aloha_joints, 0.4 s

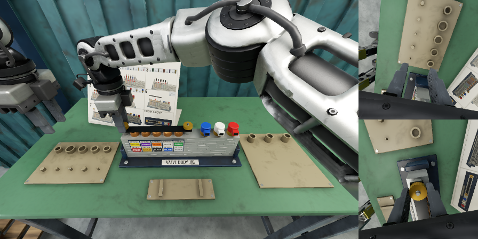R joints 111 -16 -117 53 -53 79 154, 468 119 150, 0 0 -100, 100 -7 0, 29. L joints 119 56 -109 102 -74 92 -53, 436 274 204, 1 1 -100, 99 -12 0, 36. Torso joints 438. Base. Head -8 40. Camera 124 -12 441, 76 -10 -64, -13 -99 0
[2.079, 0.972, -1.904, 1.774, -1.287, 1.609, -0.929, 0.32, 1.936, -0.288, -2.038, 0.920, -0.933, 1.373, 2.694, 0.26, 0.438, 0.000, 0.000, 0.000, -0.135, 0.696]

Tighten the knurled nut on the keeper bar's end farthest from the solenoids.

[2.079, 0.973, -1.904, 1.775, -1.287, 1.609, -0.928, 0.32, 1.935, -0.292, -2.038, 0.912, -0.933, 1.376, 2.693, 0.39, 0.438, 0.000, 0.000, 0.000, -0.135, 0.696]
